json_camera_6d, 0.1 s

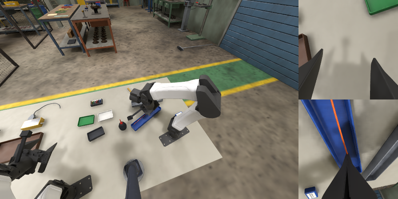R -19 93 686, 12 31 94, -67 -67 31, 0. L -506 212 506, -19 -5 98, 92 35 20, 75. Camera 642, 0 -65 -76
{"right": {"position": [-0.019, 0.093, 0.686], "rotation": [-0.729, 0.672, -0.128, -0.673, -0.671, 0.311], "gripper": 0.000}, "left": {"position": [-0.506, 0.212, 0.506], "rotation": [0.355, -0.935, 0.019, 0.915, 0.352, 0.196], "gripper": 0.075}}

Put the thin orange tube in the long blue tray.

{"right": {"position": [-0.019, 0.102, 0.697], "rotation": [-0.734, 0.668, -0.124, -0.668, -0.677, 0.310], "gripper": 0.000}, "left": {"position": [-0.506, 0.212, 0.506], "rotation": [0.355, -0.935, 0.019, 0.915, 0.352, 0.196], "gripper": 0.075}}
